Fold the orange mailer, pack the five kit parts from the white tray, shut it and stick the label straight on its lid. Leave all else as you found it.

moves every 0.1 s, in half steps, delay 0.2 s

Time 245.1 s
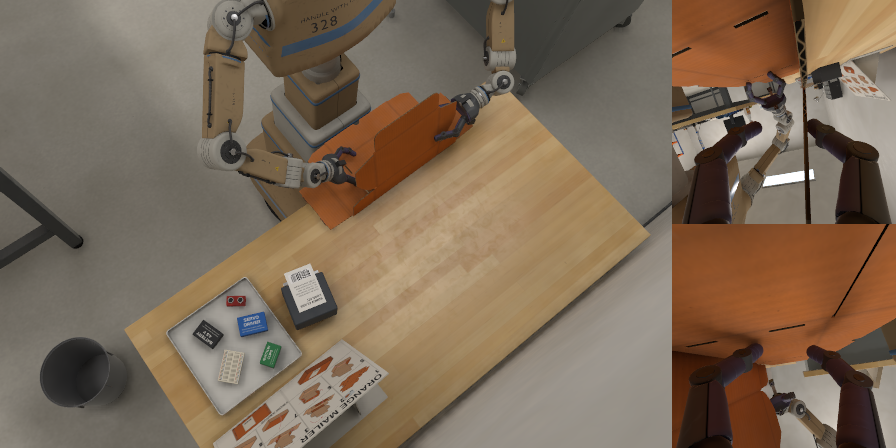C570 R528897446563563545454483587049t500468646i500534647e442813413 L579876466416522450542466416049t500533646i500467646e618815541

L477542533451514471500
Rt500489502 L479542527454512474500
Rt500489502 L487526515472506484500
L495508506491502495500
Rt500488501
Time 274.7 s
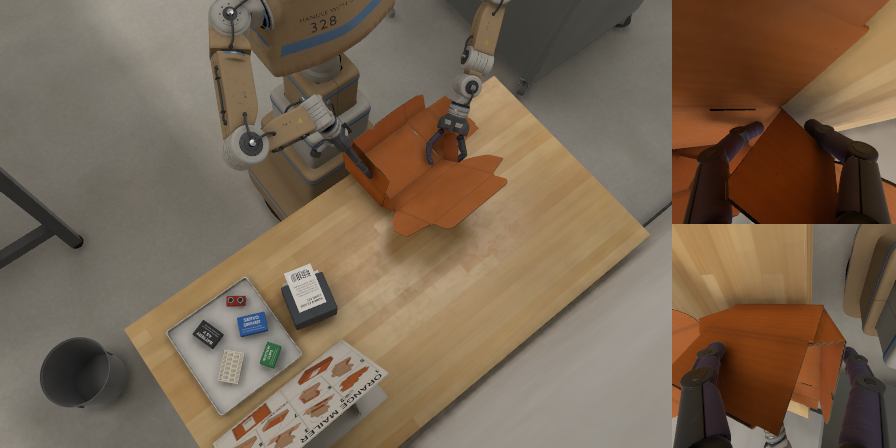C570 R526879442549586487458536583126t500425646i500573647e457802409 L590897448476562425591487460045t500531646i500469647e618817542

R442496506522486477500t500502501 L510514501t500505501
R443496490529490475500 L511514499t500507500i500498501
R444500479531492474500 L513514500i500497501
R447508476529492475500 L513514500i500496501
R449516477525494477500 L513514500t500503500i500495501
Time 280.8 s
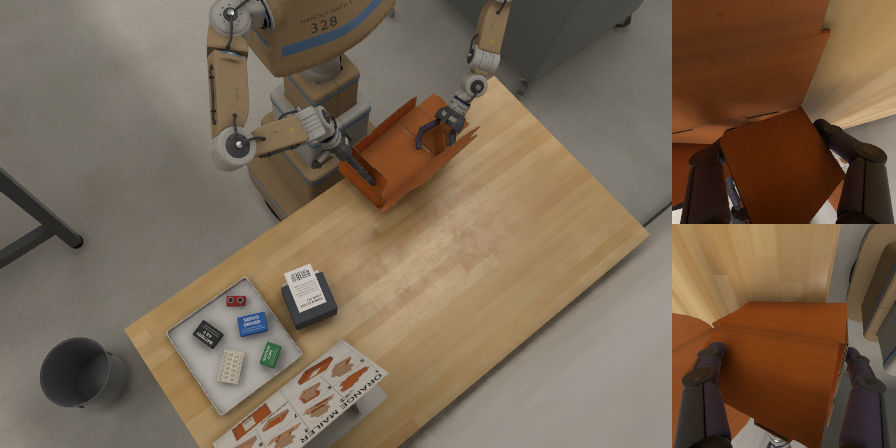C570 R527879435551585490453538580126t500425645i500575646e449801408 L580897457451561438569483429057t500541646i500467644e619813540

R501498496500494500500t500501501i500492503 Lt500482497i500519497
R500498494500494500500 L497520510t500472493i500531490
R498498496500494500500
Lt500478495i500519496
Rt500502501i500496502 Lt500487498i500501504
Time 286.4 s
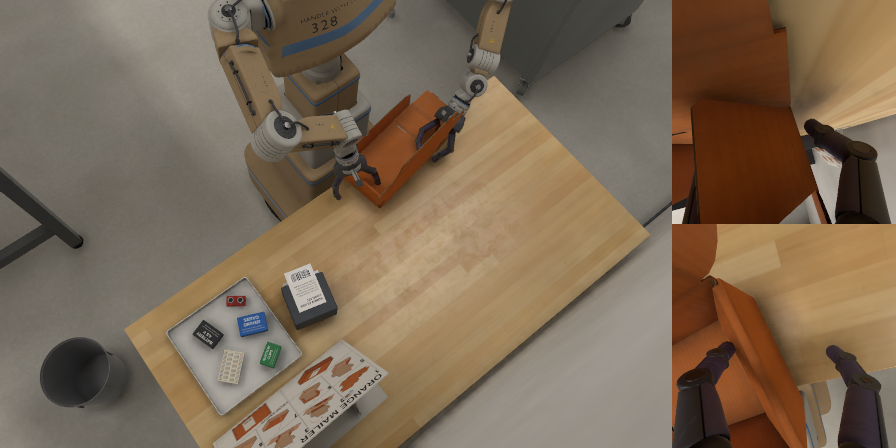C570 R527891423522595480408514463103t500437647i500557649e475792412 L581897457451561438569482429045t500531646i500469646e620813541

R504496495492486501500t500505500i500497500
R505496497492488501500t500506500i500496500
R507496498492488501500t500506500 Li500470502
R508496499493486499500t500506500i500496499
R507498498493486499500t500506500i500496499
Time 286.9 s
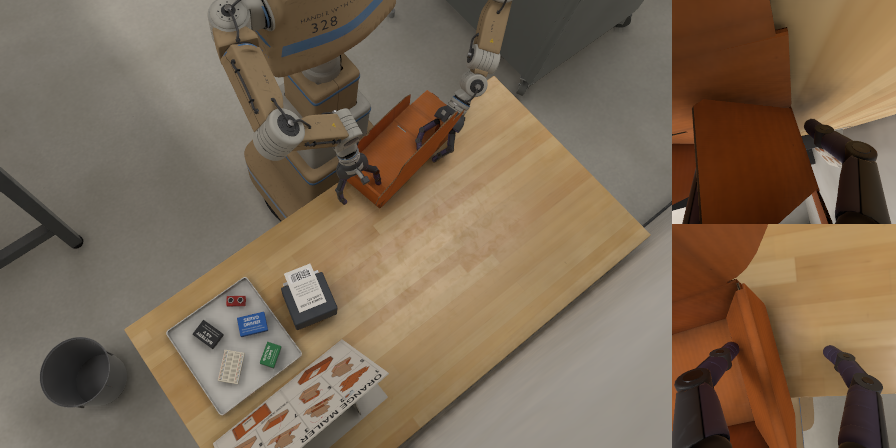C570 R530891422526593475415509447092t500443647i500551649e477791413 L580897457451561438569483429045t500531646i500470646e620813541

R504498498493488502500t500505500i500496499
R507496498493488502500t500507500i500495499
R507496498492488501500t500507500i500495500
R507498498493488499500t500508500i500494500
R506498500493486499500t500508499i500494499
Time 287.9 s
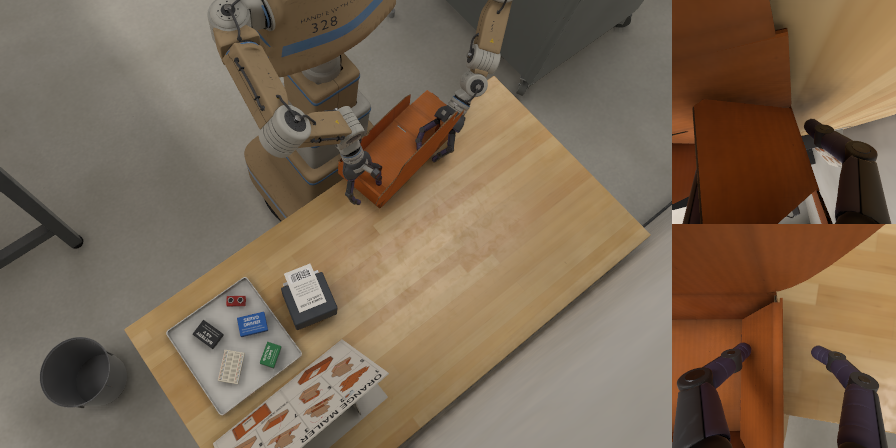C570 R534890421532590470430501428065t500456646i500538646e480790414 L581897457451561438568483429045t500531646i500470646e620813541

R503500503498500499500t500509499i500494499
R500500503497500497500t500509499i500494499
R500500503t500508500i500495500
R502500504498500499500t500508500i500495500
R503500503500500497500t500508499i500496500
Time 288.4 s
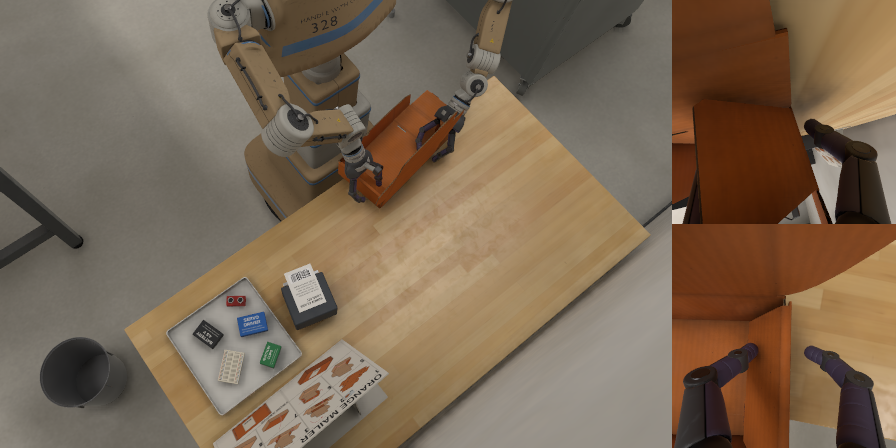C570 R536890422534588468431500427047t500465646i500528645e481791415 L581897457451561438568483429045t500531646i500470646e620813541

R502504504497500495500t500508499i500495500
R500508503494500495500t500507499i500495500 Li500469501
R500510506495500496500t500506499
R500514506495500496500t500506499i500496499
R500524506495500496500t500506499i500496499e496532505
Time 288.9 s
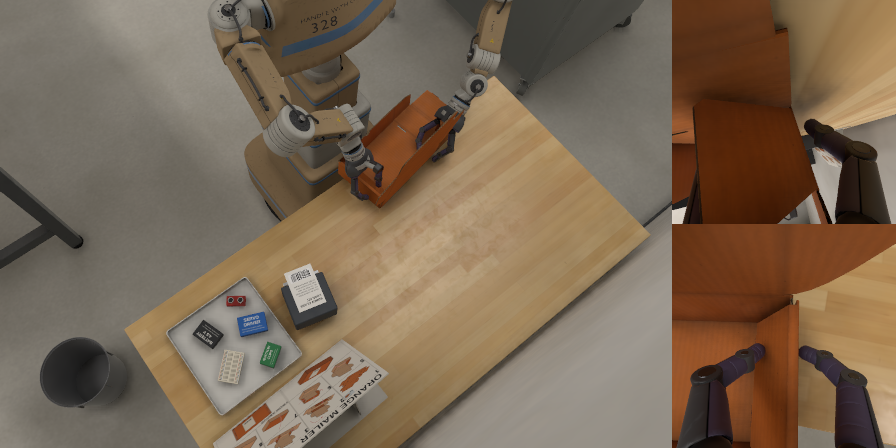C570 R537891423537586465431500427032t500473645i500522645e482793416 L581897457451561438568483429045t500531646i500470646e620813541

R500530503495500496500t500505500i500496499e490540505
R497520500t500505500i500494499
R496504499t500504500i500492498
R496498499t500505499i500490498
R496498499t500507498i500490497
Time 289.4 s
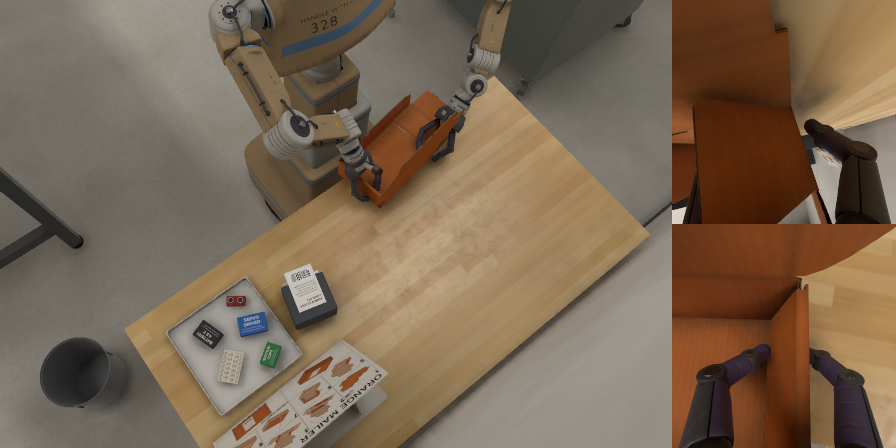C570 R537896423539584463431500427025t500478645i500520645e481799416 L581897457451561438568483429045t500531646i500470646e620813541

R496496499t500508498i500489497
R494496498t500510497i500488496
R494494495t500511497i500487496
R492494493t500512496i500486495
R494494495500502500500t500514496i500486495
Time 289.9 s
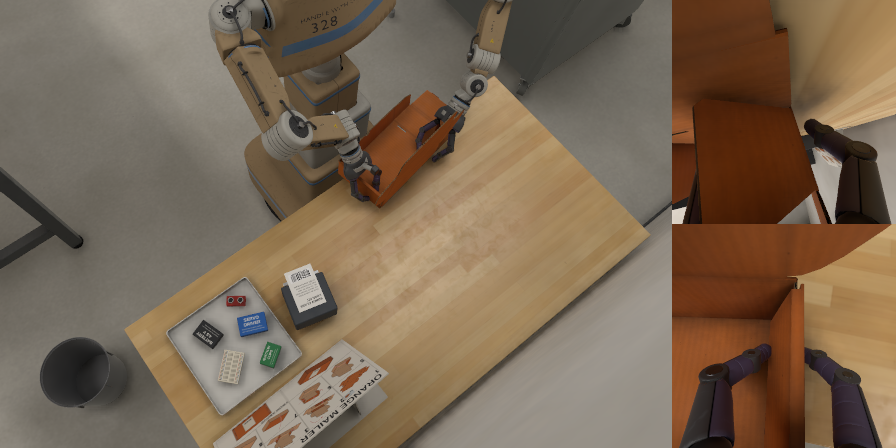C570 R537896422539585463432500427021t500478645i500516645e480799416 L581897457451561438568483429045t500531646i500470646e620813541

Rt500516494i500486494
R495496496t500517494i500485494
Rt500517494i500484493
R495494496t500518493i500482492
R497492497t500519493i500481492
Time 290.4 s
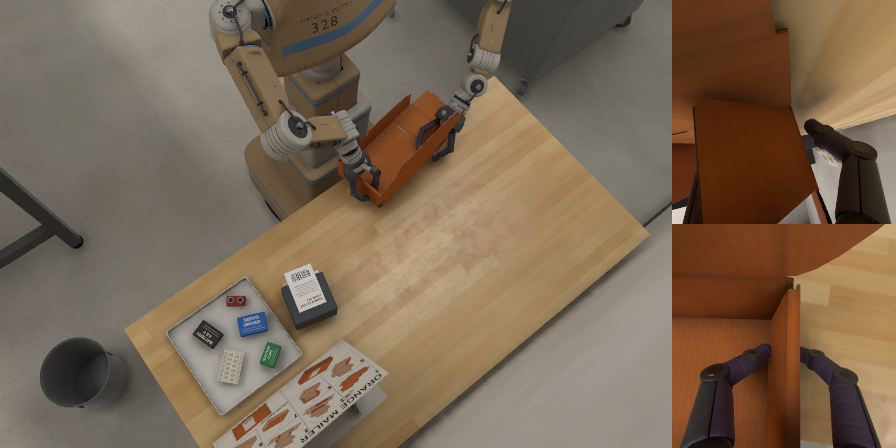C570 R536896422539585464431500427018t500480645i500514645e480799416 L580897457451561438569483429045t500531646i500470646e620813541

R497492497i500480491
Rt500519492i500479490
Rt500518492i500477489
Rt500514494i500477489 Li500468501
Rt500510496i500483492
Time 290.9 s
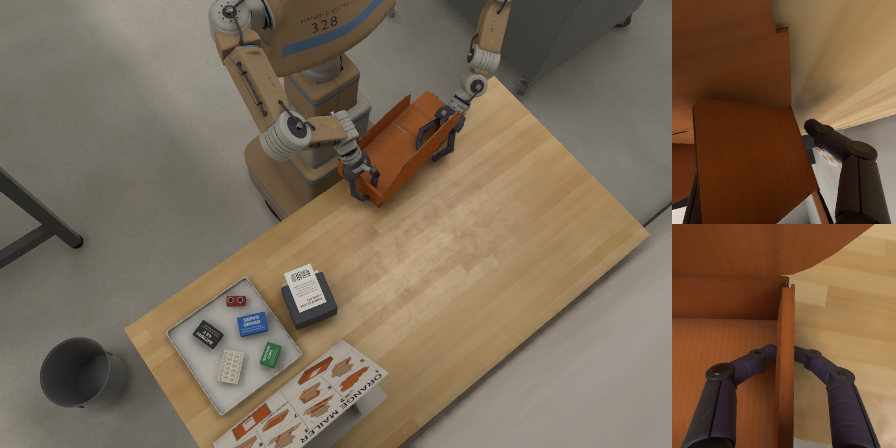C570 R536896421538585463431500428004t500489643i500510644e479798415 L580897457451561438568483429045t500531646i500470646e620813541

Rt500508497i500485494
R500496503498500496500t500510496i500484493
R499498504491498489500t500509496e486518498
R498500506485498484500t500510496i500482492e479532500
R495502509483500480500i500482492
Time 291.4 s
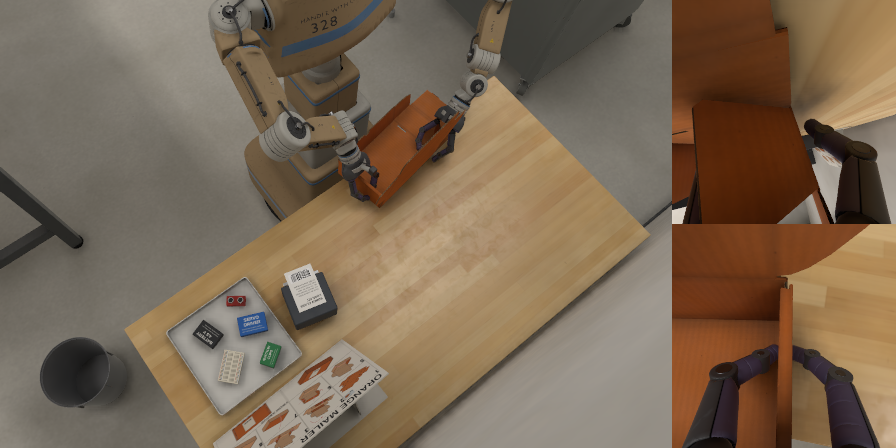C570 R536896422541582461431500427004t500490644i500511645e478800415 L580897457451561438568483429045t500531646i500469646e620813541

R495504509481500479500
R496506507480498477500t500509496i500483492e531508519
R496506505483500480500t500508497i500484493e521518518
R496506505489500488500t500507497i500485493
hold
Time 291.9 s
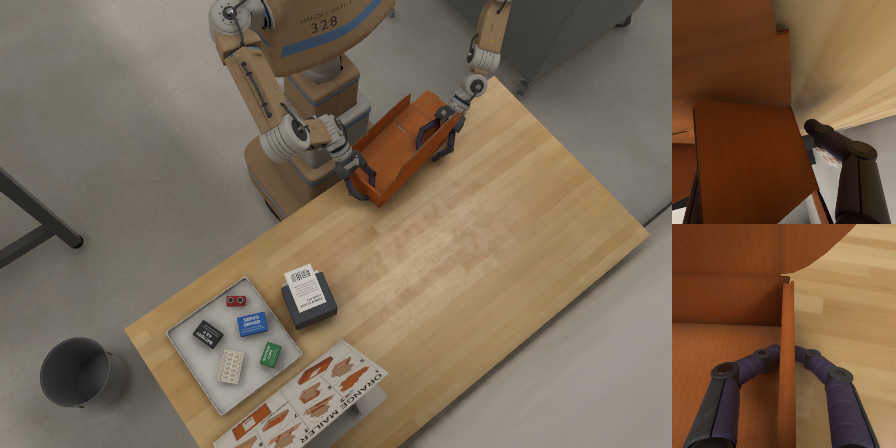C570 R536896422554567449431500427004t500490644i500511645e478805417 L580897457451561438568483429045t500531646i500469646e620813541

R496510505i500486494
Rt500507497
hold
Ri500487494
hold
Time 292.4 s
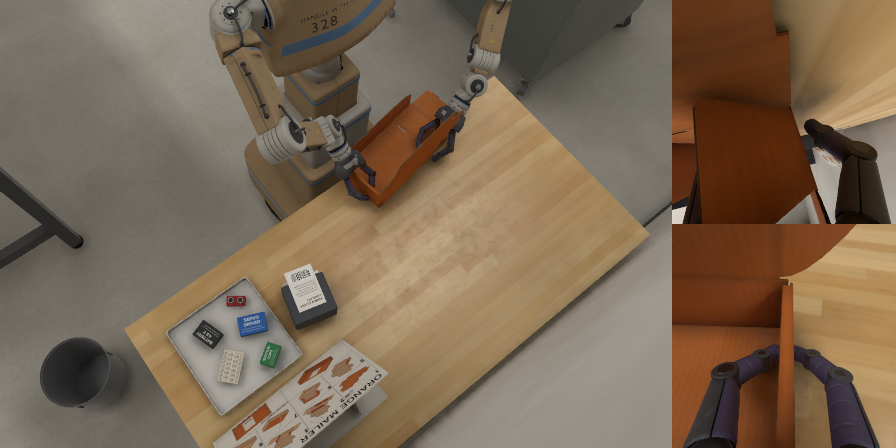C570 R535896422554567450431501427005t500490644i500511645e477805416 L580897457451561438569483429045t500531646i500469646e620813541

R498510509502500504500 L491516511
R501506508516500519500e457526492 L492506509503500497500
R499500507518504518500 L495502503501504498500
R495496509511512509500e478538510 L505504494500512500500i500473499
R494498513503518503500e490544518 L512506486501518498500i500481499
R495500515500518500500e499544523 L516508482501520496500i500489499
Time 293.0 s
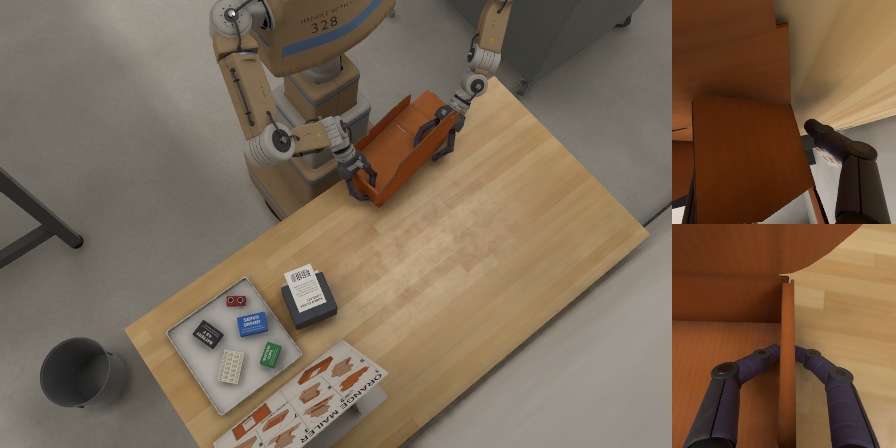C570 R535896422544578456429500429005t500490644i500511645e468812416 L580896457449561439567484428058t500531646i500456649e619812539

R497500510500514500500e501532520 L513508488500514494500i500498499
L508508497500508494500i500506500
Li500513500
Rt500505498i500490496 Li500518500
Rt500506497i500488495 Li500522500
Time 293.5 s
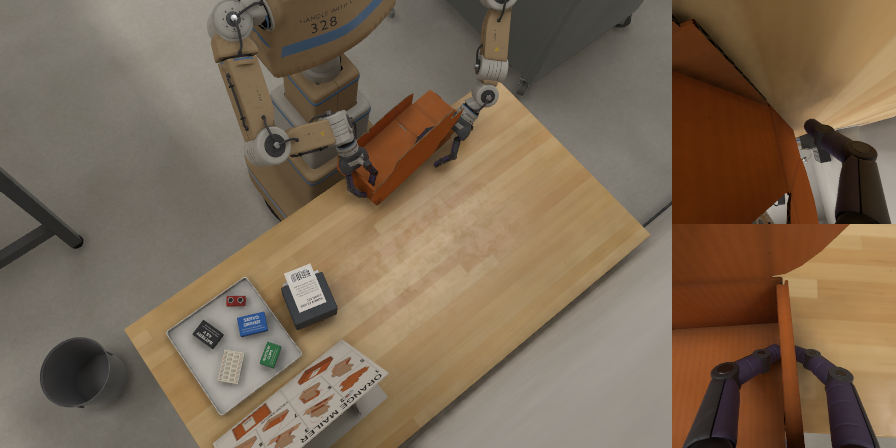C570 R534896424539579452422501438005t500490644i500511645e468818419 L582896453441561447558485420071t500531646i500443647e617812533

Ri500487495 Li500524499
Li500522499
L501504498497498497500i500518498
Li500512499
L499498502i500507499
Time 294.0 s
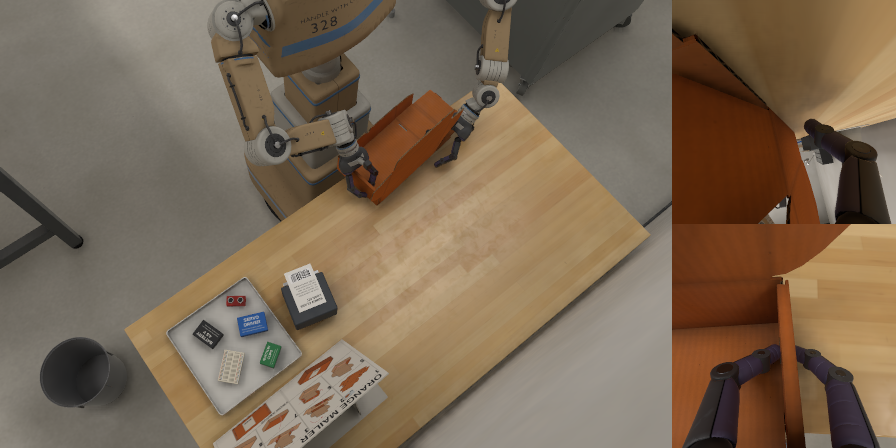C570 R534896424539579452422500438005t500490644i500511645e468819419 L583897453443562447557484420045t500531646i500469646e616812532

Li500500501
Rt500507497i500486494 Li500494501
Rt500515493i500476488 Li500492501
Rt500521488i500468480
Ri500468480 L499494502i500495501
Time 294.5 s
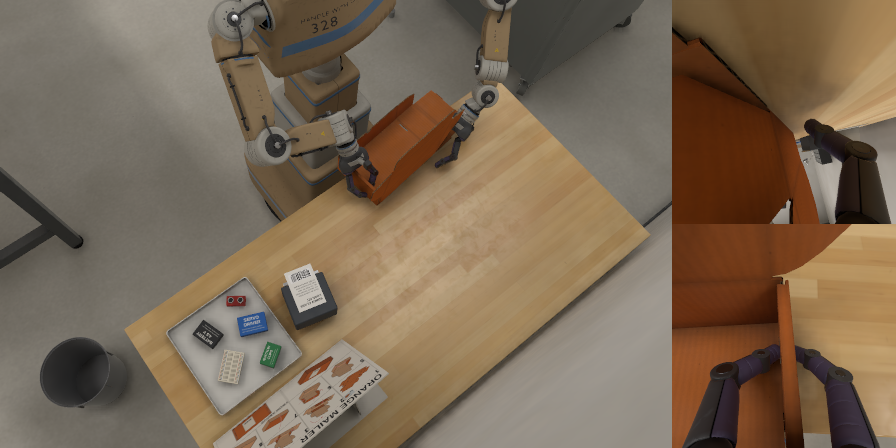C570 R534896424539579452422500438004t500490644i500511645e468819419 L583897453443562446558483420041t500531646i500474646e617812533

Rt500522488i500467479 L500490503i500495501
R496498505500502500500t500521488 L502484501
R493498505500506500500 L502482501i500499500
R493496502500508500500t500520489i500468480 L502488501i500501500
R493496502500508500500i500469482
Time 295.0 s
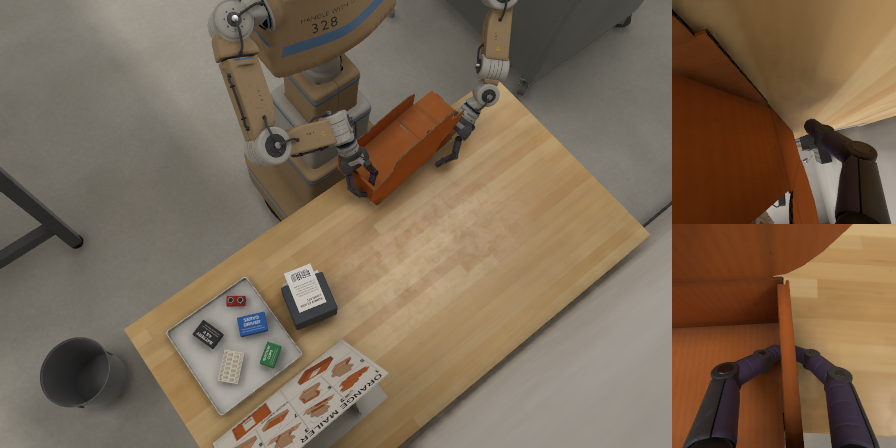C570 R534897424538579451421500439003t500491644i500510645e467820420 L584895453443562446558483420046t500531646i500468647e618810534

R494496500t500521488i500467479
L497496500
hold
hold
hold
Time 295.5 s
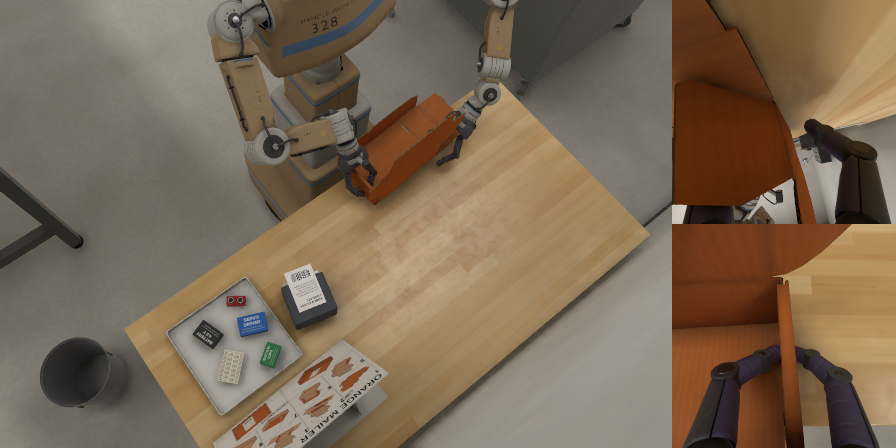C570 R533896424536579450419500442003t500491644i500510645e467822421 L584894453443562446558483420045t500531646i500469647e618810534

hold
hold
R497496503
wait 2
Rt500517491i500472484
Rt500508496i500487494
Rt500499500i500501500
Rt500498500i500502500
Rt500496500i500504500
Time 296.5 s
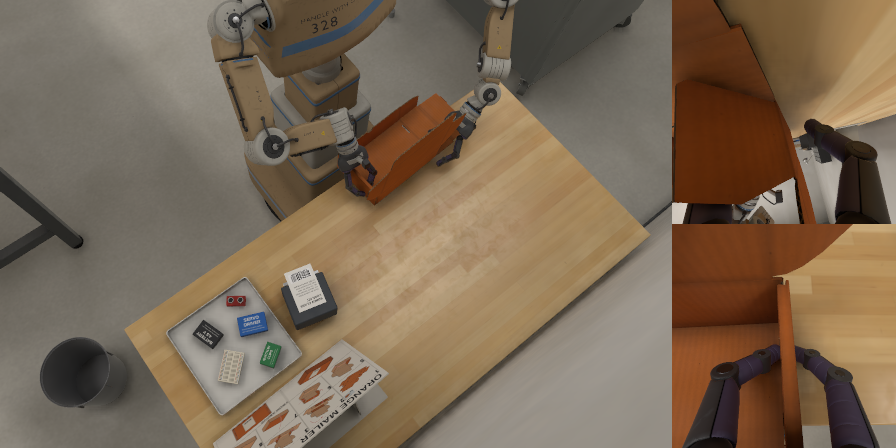C570 R533896425536579450419500442006t500489644i500512645e467822421 L584894453443562446558483420045t500531646i500469647e618810534

Rt500493500i500506500
Rt500491502i500507501
Rt500494502
hold
hold
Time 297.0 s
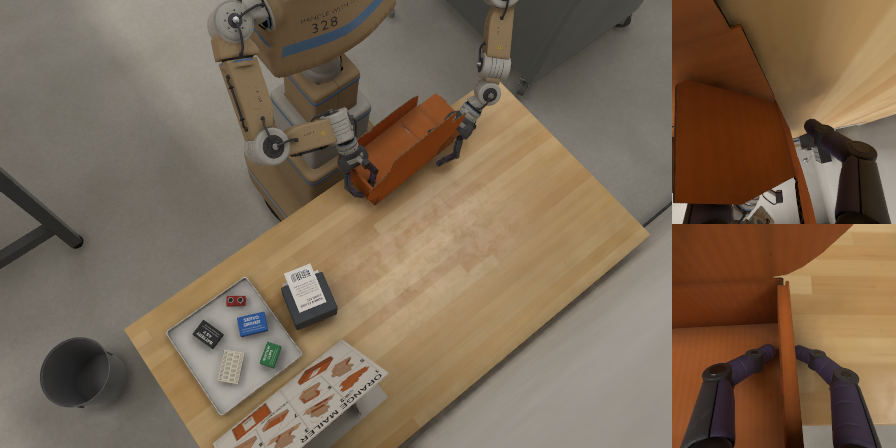C570 R533896425536579450419500442022t500480646i500519646e467822421 L584894453443562446558483420045t500531646i500469647e618810534

R496484505514490512500t500492500i500509500 L496498505502498501500t500503500i500497500
R491470508530480520500 L493496508504496501500t500506500i500495500
R477456517529482512500e484472476 L492496509504494501500
R470448529521486500500e481456467 L491496508504494501500t500504500i500495500
R472442529517492496500e489444464 L492496509504494501500t500504500i500495500
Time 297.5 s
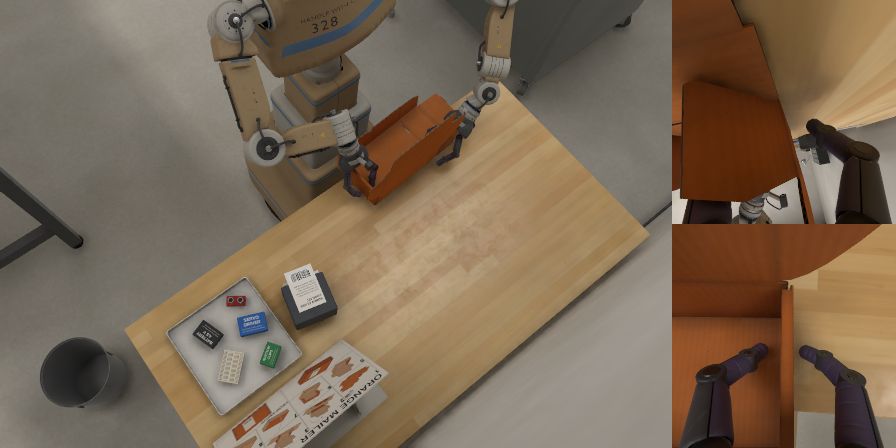C570 R530890428534588468426505433039t500472646i500527646e464820419 L583894454444563446561486422055t500536646i500465647e619810535

R475434523517494499500e499430465 L492496509504494501500t500505500i500494500
R479434519516496500500e503422469 L492496509504494501500
R486436520517502502500t500495500i500505500e511416472 L493496508504492501500t500505500i500495500
R506460524526526504500e539424489 L493496508504494501500t500504500i500496500
R526486528537554506500e560430501 L492496509504494501500t500505500i500494500
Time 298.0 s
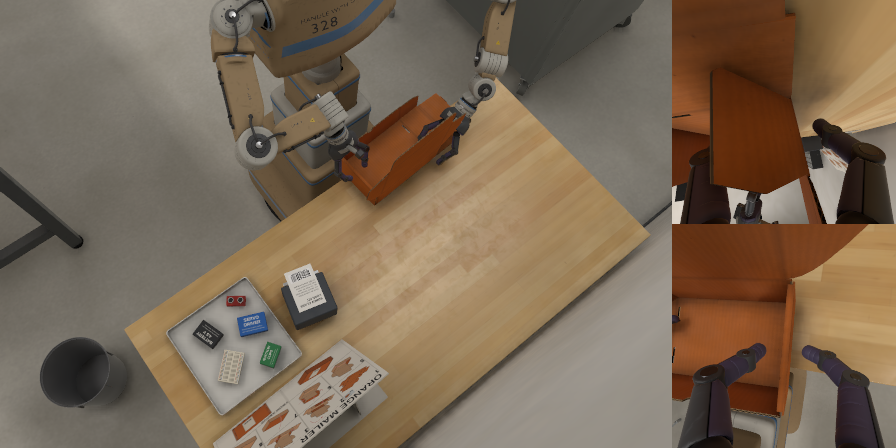C570 R525874434537591482426517434044t500470646i500530646e463802410 L582894456447564445566490425067t500542646i500458647e620809537

R536498528542568507500t500498500e560440507 L495496509506494502500t500504500
R539500528542570507500e545476512 L493496508506494502500t500505500i500494500
R537498527542570507500e529504512 L492496506504494501500t500504500
R535500527541568504500e519516511 L492496509504494501500t500506500i500494500
R533502529541568504500 L500496516504496501500
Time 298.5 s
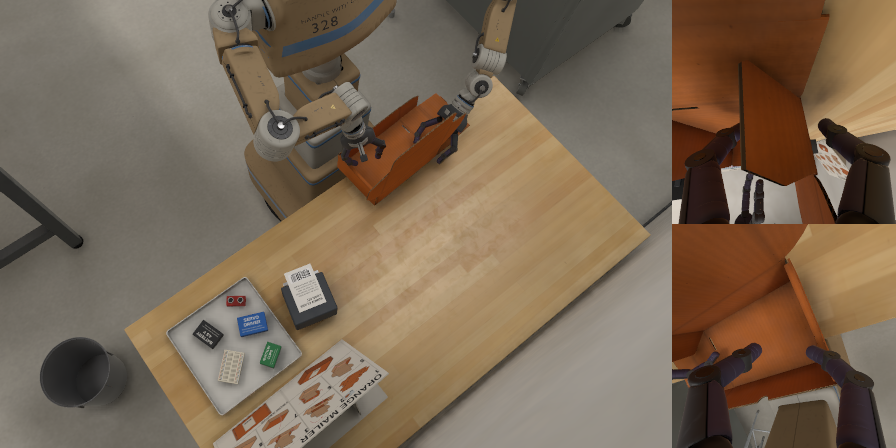C570 R534874441525597497403525492050t500467646i500533646e476792412 L580894458449566445570494428080t500549646i500452647e621808539

R535500527540570505500 L509496521t500505500i500495500
R536502528540570505500 L519496527502500501500
R536504528540568503500 L525496532503502503500t500505500i500495500
R537514524533556502500 L525496535503504503500
R540528521524544502500 L527496533t500505500i500495500
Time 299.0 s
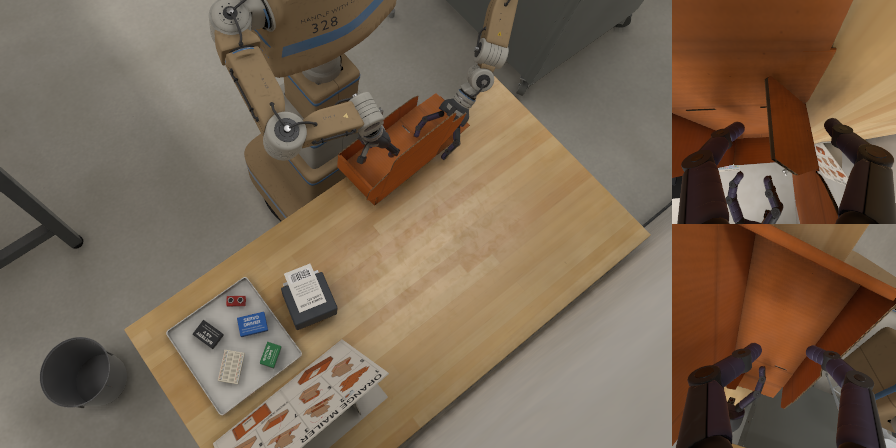C570 R546876450527594520424508565050t500467646i500533646e479799415 L585894465448567446571498429094t500556646i500445647e623807543

R542550515513524500500 L527496533502502501500t500504500i500496500
R540570508 L528496538504504501500
R528578498 L536496557513508490500
R513572490 L531494577520510480500i500499499
R502554491 L494494584516506482500
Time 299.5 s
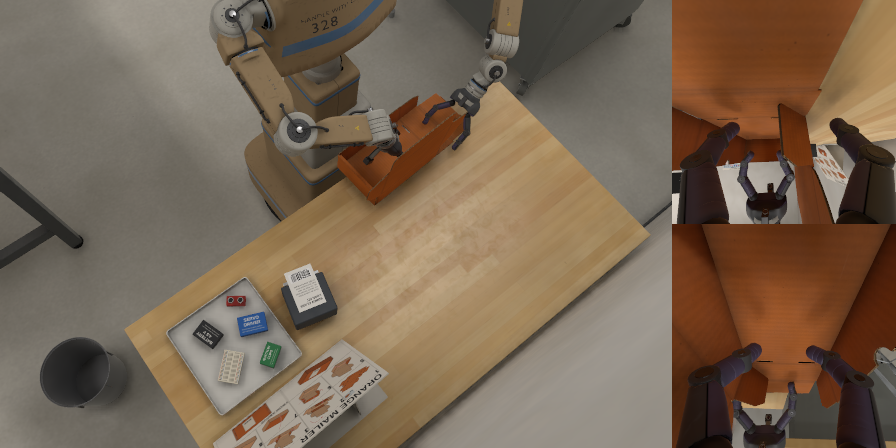C570 R556893452528593525435500576050t500467646i500533646e486809423 L594893477449572453567500426103t500561646i500441647e627803550

R497530497 L450496576508502491500e510482540
R496514499 L433498569505494497500i500499500e506494539
Ri500500501 L434498552504482498500e500510543
L442498521505462497500e494528537
Ri500500502 L451498495505450497500
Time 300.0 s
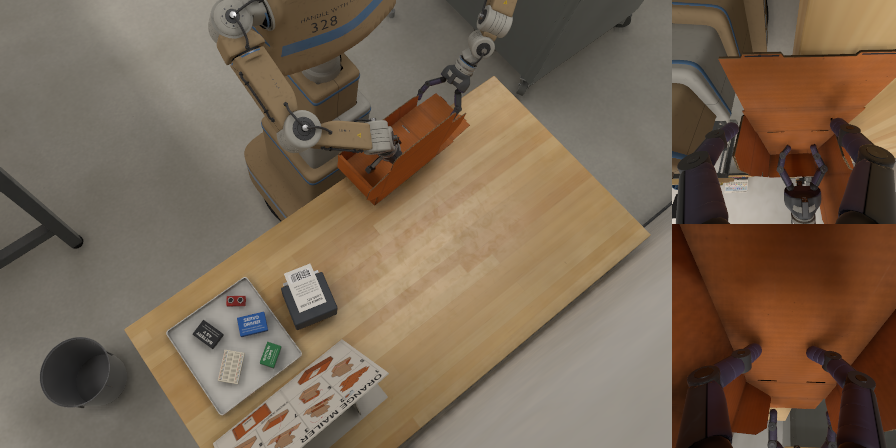C570 R557898451529592524435501576050t500467646i500533645e487812426 L582893495458579455573500432105t500561646i500439646e629798562

Rt500499501 L468498491501464498500
L488496495500486500500
hold
R494514500i500499503
Rt500498501
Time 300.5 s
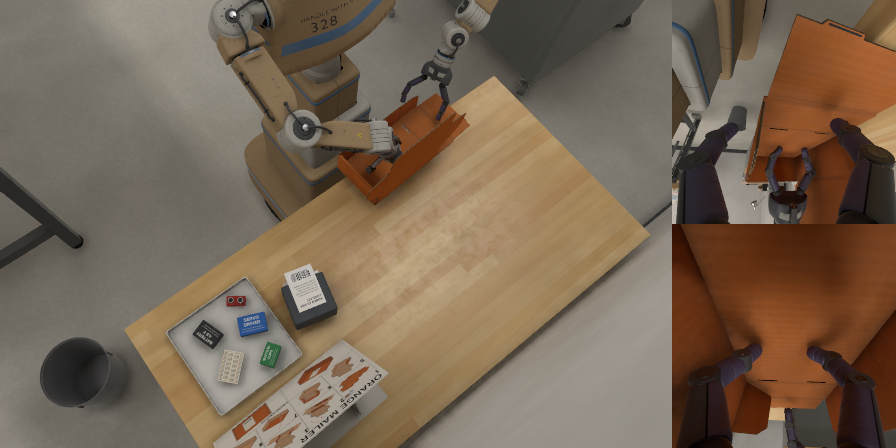C570 R557897451529592525435500576050t500467646i500533646e487812426 L577893493470580449586500450105t500561646i500439647e628804564

hold
L497498500
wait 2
Ri500500502 L519496484498502499500
Rt500498500 L537494466
L535494456501502498500
L522492450503506500500
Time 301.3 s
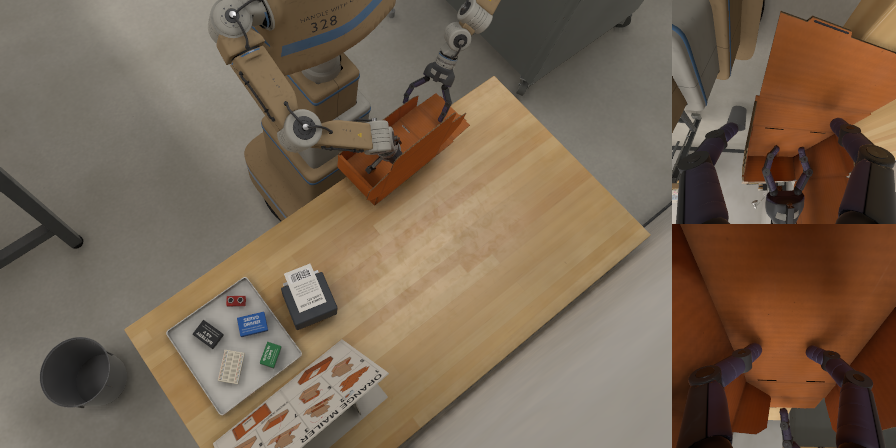C570 R557897451529592525435500576049t500467646i500533647e487812426 L581893490469580448586500449105t500561646i500439647e628803563

Ri500501502 L503492444503516500500
L484494444503528497500
L467498453504534495500i500502501
Rt500498501 L454502461504534495500
L449502461503524497500i500502501
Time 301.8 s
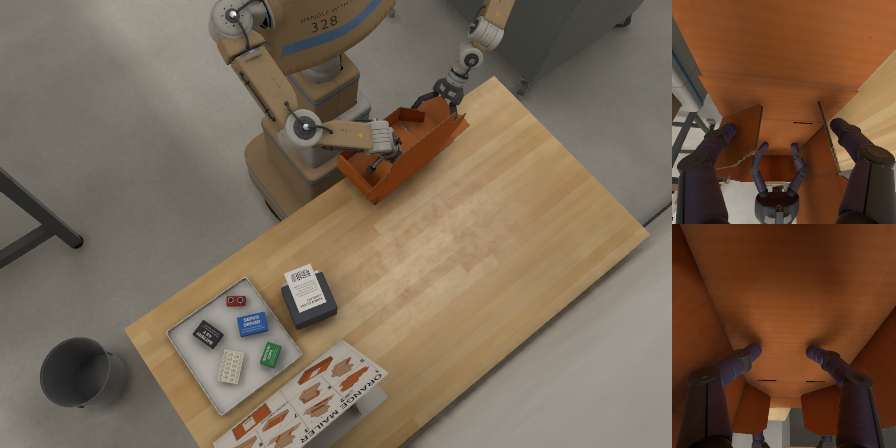C570 R557897451529592525435499576050t500467646i500533646e487812426 L579893475460582459572500431106t500561646i500439647e626801547

L449500464501512498500i500502500
Ri500501502 L452498467e478504452
L458498466
L467498474t500501499
L474498481
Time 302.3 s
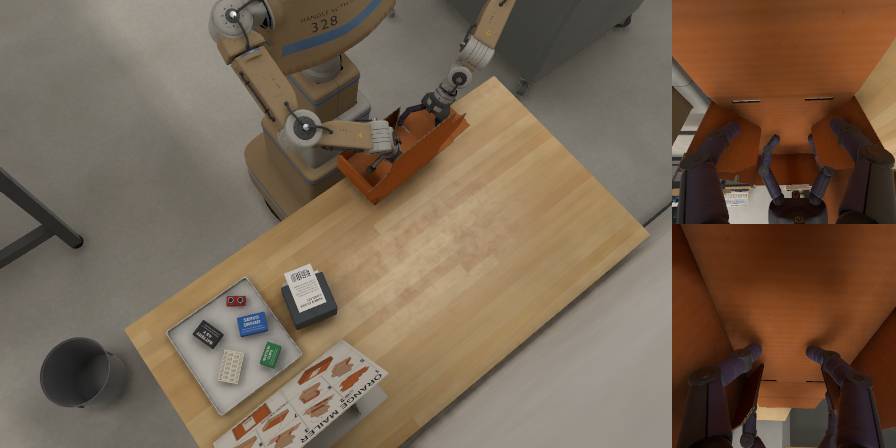C570 R557897451529592525435500576049t500467646i500533647e487812426 L568893466458583463566500425101t500560647i500442647e620802532

Ri500502502 L484498488t500502499i500498499
Li500497499
hold
Rt500497500 Li500497500
Li500497500
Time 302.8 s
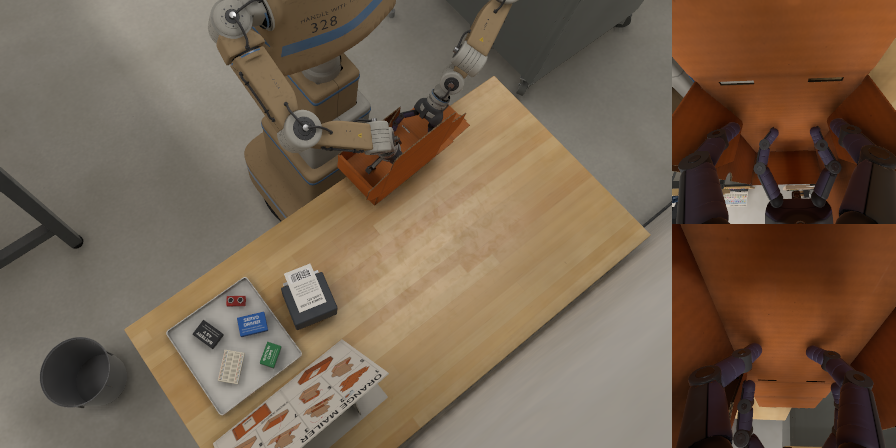C570 R557897451529592525435500576050t500467646i500533647e487812426 L565893464458583463566500425103t500561646i500441647e619803529

L503498505i500497500
L529498528t500502500
L556496551i500497499
Rt500497501 L568492561
L567486560500502500500i500499499
